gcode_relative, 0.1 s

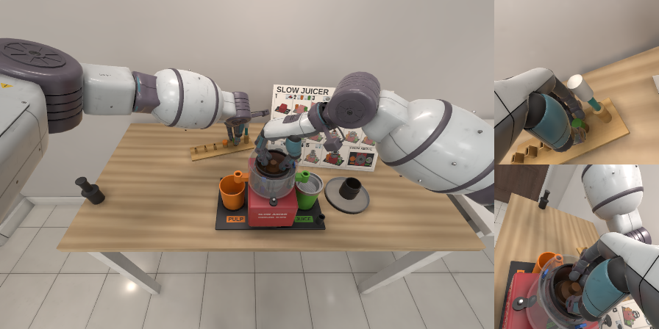R 602 -77 213, 2 6 -100, 49 87 6, 28, tips 21 34 153, 34 82 154, 9 83 154. L 888 50 48, 0 1 -100, -94 -34 0, 13, tips 22 -41 153, 34 -75 155, 9 -74 154. Base. Head 0 48. Camera 203 0 642, 67 0 -74, 0 -100 0

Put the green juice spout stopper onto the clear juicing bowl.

T1 G91 G1 X-0.1 Y0.0 Z5.5 A0.0 B0.0 C0.0 S27.0
T2 G91 G1 X0.1 Y0.0 Z5.5 A0.0 B0.0 C0.0 S0.0
T2 M100 (thumb) 0.8 -1.1 -0.3
T2 M100 (index) -0.1 1.1 -0.1
